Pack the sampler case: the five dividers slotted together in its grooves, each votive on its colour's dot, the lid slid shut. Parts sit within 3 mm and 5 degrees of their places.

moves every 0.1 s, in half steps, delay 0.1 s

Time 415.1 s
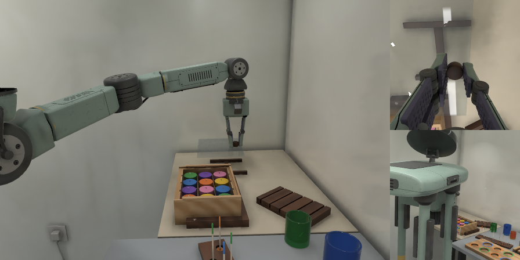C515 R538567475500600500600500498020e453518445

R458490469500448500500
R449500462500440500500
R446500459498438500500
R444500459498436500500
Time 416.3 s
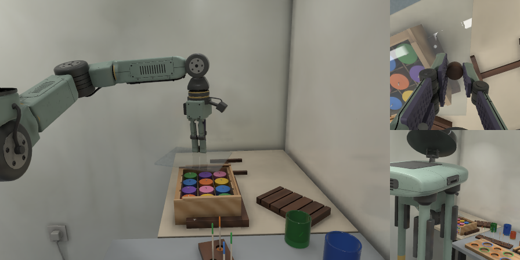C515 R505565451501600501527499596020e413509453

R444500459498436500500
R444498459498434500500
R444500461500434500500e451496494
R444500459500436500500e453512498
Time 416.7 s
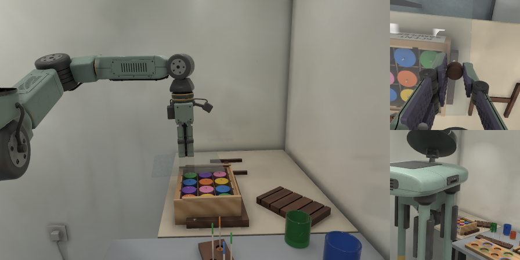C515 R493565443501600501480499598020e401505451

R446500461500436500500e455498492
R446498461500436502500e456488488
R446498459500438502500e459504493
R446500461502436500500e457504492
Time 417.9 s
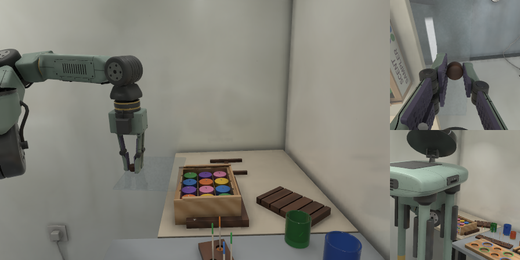C515 R460566420497600505400497506020e375504444

R497504496500496500500e501524510
hold
hold
hold
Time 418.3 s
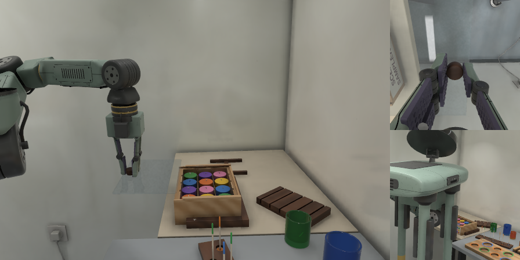C515 R460567419497600505400497502020e376507445

R500510500
R502520500500498500500
R502520500
R502512500
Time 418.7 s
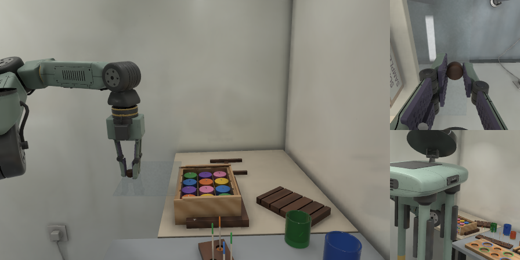C515 R460571419497600504400497501020e377508446

R502506498500500498500
R501502494
R499502492
R499502492498500500500
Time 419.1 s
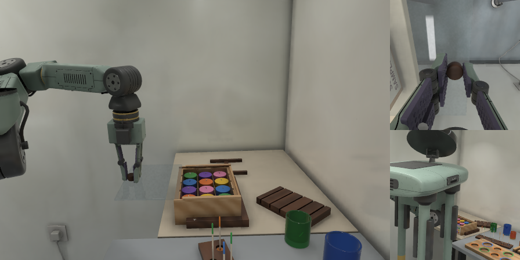C515 R460572418497600504400497501020e377508446

R499504496496500499500
R502504498494502499500
R502506500494502499500
R504506499496502499500
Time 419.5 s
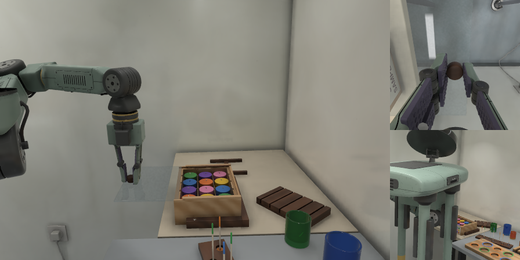C515 R460573418497600501400497501020e376510447

R508504501497502496500
R514500502
R521500503
R519500504
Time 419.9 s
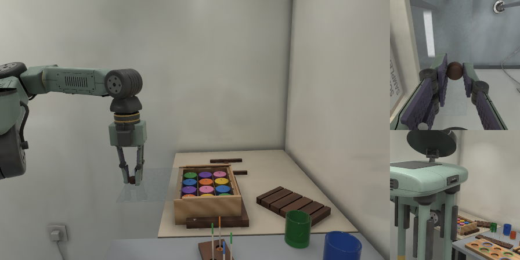C515 R462573418499600500400499502020e378510448

R512500502
hold
hold
hold
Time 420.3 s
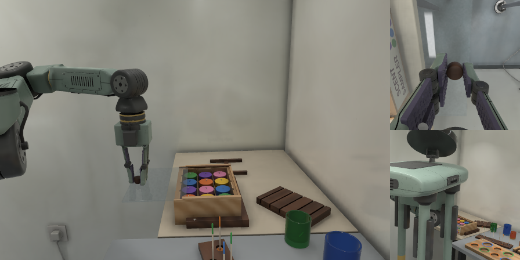C515 R464573418499600500400499502020e380510448

R520498499502498498500
R540498501
R553500501
R555500503500500498500
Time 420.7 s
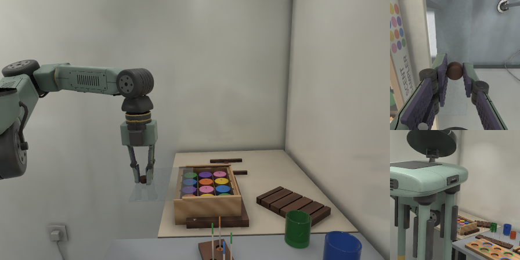C515 R473573418499600500400499502020e387509450

R559498502
R561498502
R561500500500498498500
R559498500
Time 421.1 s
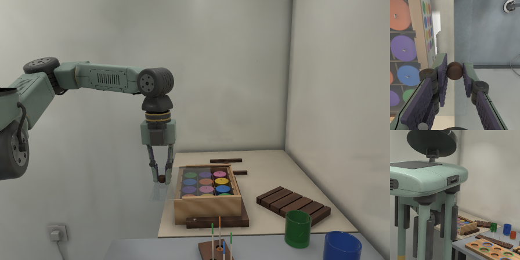C515 R484573418499600500400499502020e400508452

R553498501
R542498500e541506505
R528500500
R520500501
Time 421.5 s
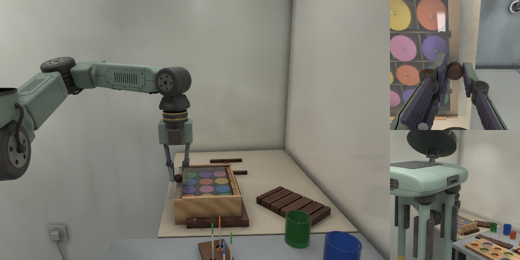C515 R493573418500600500400500501020e410509453

R516498502
R512498500
R506500501
hold
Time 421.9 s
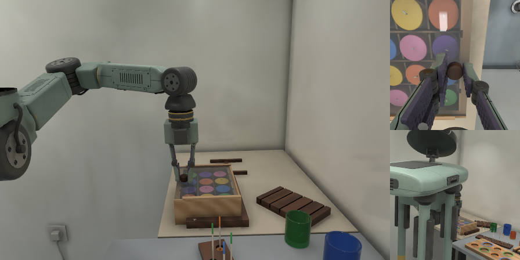C515 R495573418500600500400500502020e412509453

hold
R500500500
R500500500500500500500
hold
hold
R500500500500500500514
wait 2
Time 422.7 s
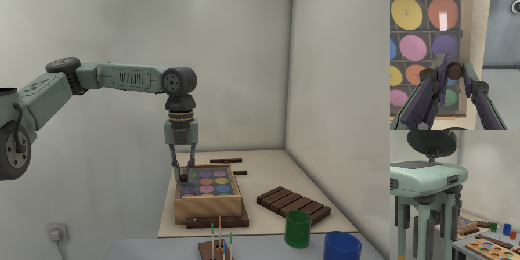C515 R495573418500600500400500502022e412509453

hold
hold
hold
R500492500
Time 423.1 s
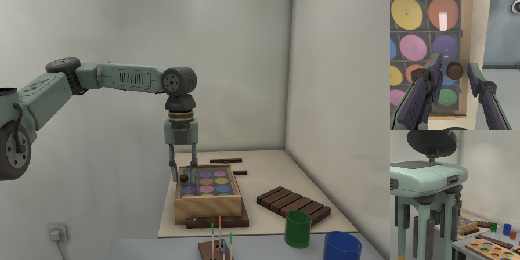C515 R495573418500600500400500502034e412509453

R502472500
R500452500500500500526
R496434499
R486428500
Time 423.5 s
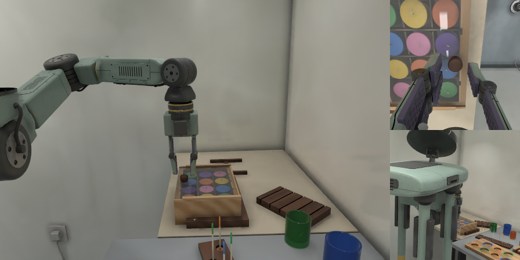C515 R495564418500600500400500502038e411504452

R474432499
R466442501
R470460500
R482478500
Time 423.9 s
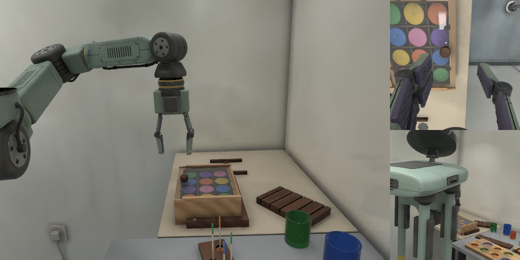C515 R489552418500600500400500502060e405499450

R492492499
R498498498500500500500
R500500500
hold
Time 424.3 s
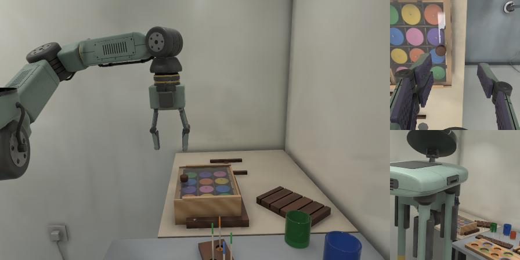C515 R488551418500600500400500502060e404499449

hold
hold
R500502500
hold
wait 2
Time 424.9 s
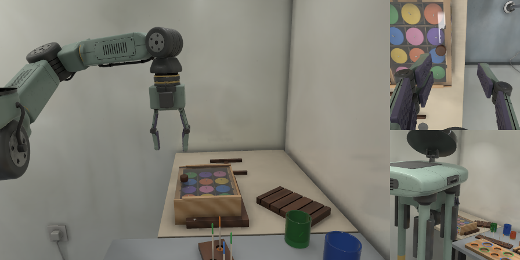C515 R488551418500600500400500502060e404499449

hold
hold
hold
hold
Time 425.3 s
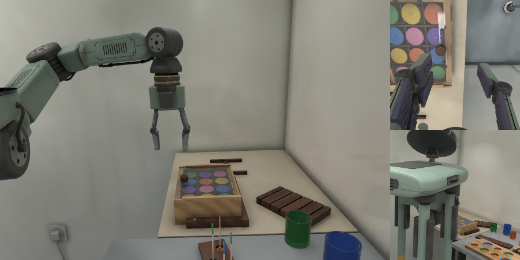C515 R488551418500600500400500502060e404499449

hold
hold
hold
hold
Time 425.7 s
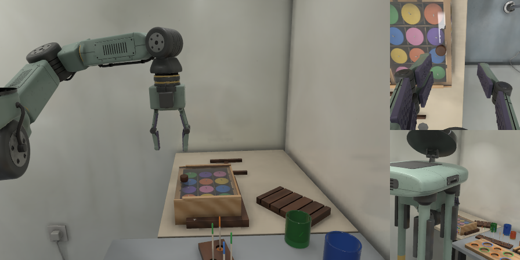C515 R488551418500600500400500502060e404499449

done
